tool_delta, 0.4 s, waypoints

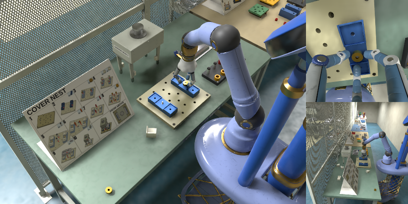R 166 1075 1049, 1 100 -1, 100 0 8, 34, tips 0 -25 146, 22 13 147, -21 12 146. Base. Camera 1146, 0 76 65, 100 0 0

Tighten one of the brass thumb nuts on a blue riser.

R500500499500501395501i500499500m500500500 B500500500
